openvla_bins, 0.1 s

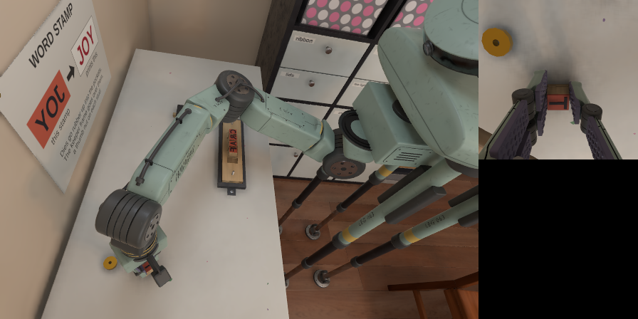R -204 223 577, -19 56 80, 75 -45 49, 23. Base. Camera 658, 18 -57 -80

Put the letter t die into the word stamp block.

130 121 118 128 128 128 25 128 128 128
